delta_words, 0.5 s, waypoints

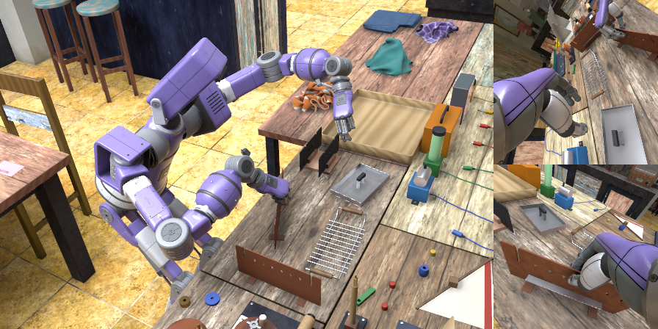R 27 1050 1213, 5 95 30, 98 1 -18, 0, tips 16 40 124, 24 52 126, 9 53 126, -10 39 68. L 269 913 1372, 31 95 -10, 26 1 96, 43, tips 15 -18 125, 24 -76 126, 7 -76 126, -10 -40 66. Base. Camera 1153, -5 60 80, 100 8 0

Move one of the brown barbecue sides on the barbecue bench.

R up 25 tipaway 1t502528486i496487494m497489494r500500501 L left 1 up 1 tipaway 0 open 1t500500500i500500500m500500500r500500500 B500500500
